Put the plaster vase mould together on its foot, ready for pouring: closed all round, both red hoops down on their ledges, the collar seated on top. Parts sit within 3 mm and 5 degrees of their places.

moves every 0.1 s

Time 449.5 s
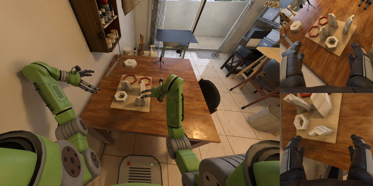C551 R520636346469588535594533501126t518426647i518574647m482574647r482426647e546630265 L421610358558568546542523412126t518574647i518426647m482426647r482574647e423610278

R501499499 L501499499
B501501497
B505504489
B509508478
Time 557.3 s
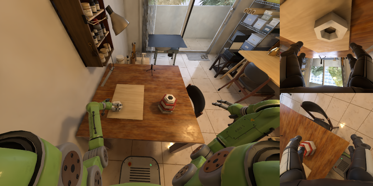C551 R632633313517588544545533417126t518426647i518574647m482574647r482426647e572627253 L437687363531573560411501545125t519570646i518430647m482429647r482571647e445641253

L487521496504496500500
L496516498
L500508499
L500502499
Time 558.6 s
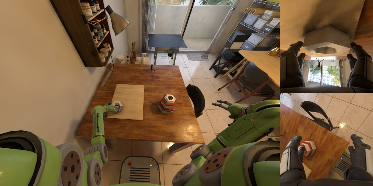C551 R632634313517588544545533417126t518426647i518574647m482574647r482426647e572627252 L438705368531572562410501543125t519570646i518430647m482429647r482571647e444643257

L500511499
L500507499
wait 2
Lt500495501i500503500m500502500r500498500
Lt500489501i500508500m500508500r500492500
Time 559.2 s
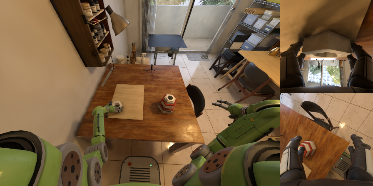C551 R631633313517588544545533417126t518426647i518574647m482574647r482426647e572627253 L438707368530572563410500543125t518570646i518429646m482430647r482570647e443643258

Lt500486500i500512500m500511500r500488500
Lt500489500i500513500m500511499r500489499
Lt500493500i500511500m500509499r500491499
Lt500507501i500507501m500499500r500502500
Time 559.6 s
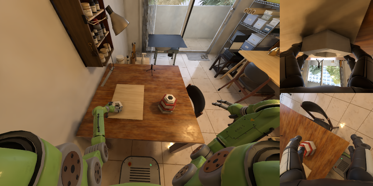C551 R631634313517588544545533417126t518426647i518574647m482574647r482426647e572627253 L438707369530572563410500543105t518560646i518439646m482440646r482560646e443643258

Lt501498502i500512502m500512502r500488502
Lt501481502i500534500m500534500r500465500
Lt501464499i500554493m500554492r500444492
Lt500461498i500559489m500558489r500439488
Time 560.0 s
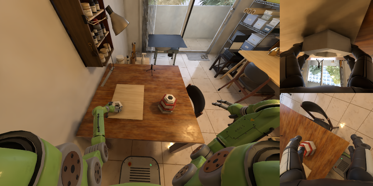C551 R631634314517588544545533417126t518426647i518574647m482574647r482426647e572627253 L438706369530572563410500543101t518559647i518442646m482442647r482559647e443643259

L499501498t500463498m500559489
L500496498r500441489
L500489499
L499478500
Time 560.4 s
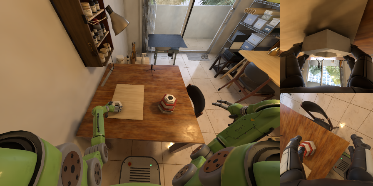C551 R632633313517588544545532417126t518426647i518574647m482574647r482426647e572627252 L438704368530572562410500543101t518559647i518442646m482442647r482558646e444643257

L499472499
L499474499
L500481499
L500490500
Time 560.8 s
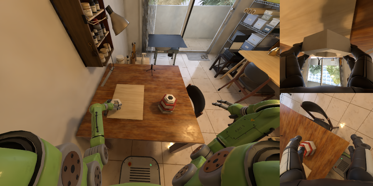C551 R632633313517588544545533417126t518426647i518574647m482574647r482426647e572627252 L438695368530572563410500543101t518559647i518442646m482442647r482558646e444642256

L500496500
hold
hold
L504496502
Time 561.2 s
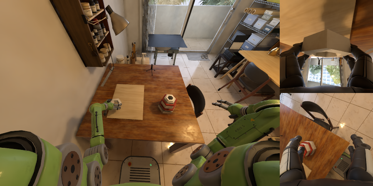C551 R632633313517588544545533417126t518426647i518574647m482574647r482426647e572627252 L438694368530572562410500543101t518559647i518442646m482442647r482558646e444642256

L511493506501501500500
L520489512
L528485516500501500500
L536481520500502500500
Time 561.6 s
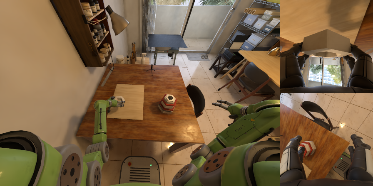C551 R632633313517588544545533417126t518426647i518574647m482574647r482426647e572627252 L448690375531572562410500544101t518559647i518442646m482442647r482558646e445641259

L541479521500502500500
L544479518500502500500
L546478516500502500500
L547479514500503499500
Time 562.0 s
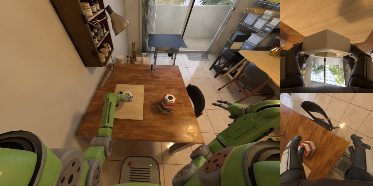C551 R631633313517588544545533417126t518426647i518574647m482574647r482426647e572627252 L468681383533572561412500547101t518559647i518442646m482442647r482558646e449638266

L548479512
L547480509501502500500
L548480507501502500500
L549480505500502500500
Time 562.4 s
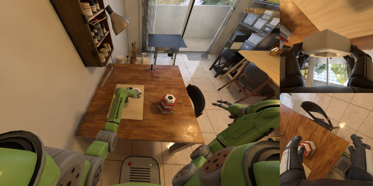C551 R631634313517588544545533417126t518426647i518574647m482574647r482426647e572627252 L489673387534572561413500549101t518559647i518442646m482442647r482558646e454635272

L550481503500502499500
L550480501500502499500
L549480498500502500500
L549481495500502500500
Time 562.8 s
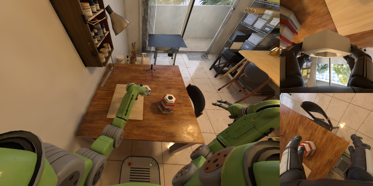C551 R631634313517588544545533417126t518426647i518574647m482574647r482426647e572627252 L511665388536572559414500552101t518559647i518442646m482442647r482558646e462631278

L549481493500502499500
L549481491501503499500
L548481489
L548482487500502500500
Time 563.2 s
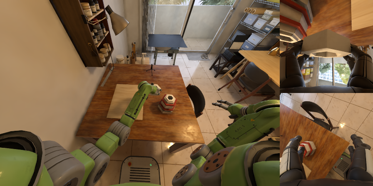C551 R631634313517588544545533417126t518426647i518574647m482574647r482426647e572627252 L530659385538571559416500554101t518559647i518442646m482442647r482558646e471627280

L548481485500502500500
L547482482500502500500
L547483480500502499500
L546488478500502499500
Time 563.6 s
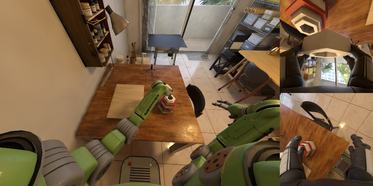C551 R631634313517588544545533417126t518426647i518574647m482574647r482426647e571627252 L552652378539572558417500556101t518559647i518442646m482442647r482558646e481622281

L543496477500502500500
L532511482
L520523488
L508524493
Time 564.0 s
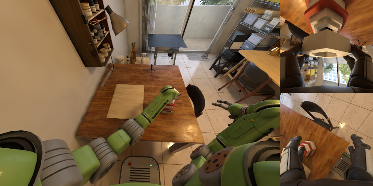C551 R631634313517588544545533417126t518426647i518574647m482574647r482426647e571627252 L567658371540572557418500557101t518559647i518442646m482442647r482558646e488620280

L501516497
L498508499
hold
hold
hold
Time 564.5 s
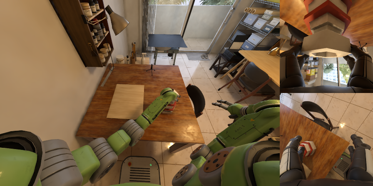C551 R631634313517588544545533417126t518426647i518574647m482574647r482426647e571627252 L568661371540572557418500557101t518559647i518442646m482442647r482558646e488621279

L499503498
L498508499
L498510499
L498508499
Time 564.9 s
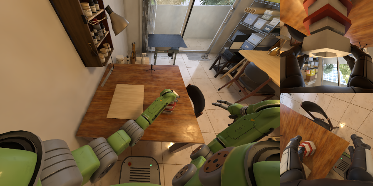C551 R631634313517588544545533417126t518426647i518574647m482574647r482426647e571627252 L567664371540572557418500557101t518559647i518442646m482442647r482558646e488621279

L498506499
L499505499
L499504499
L499505498
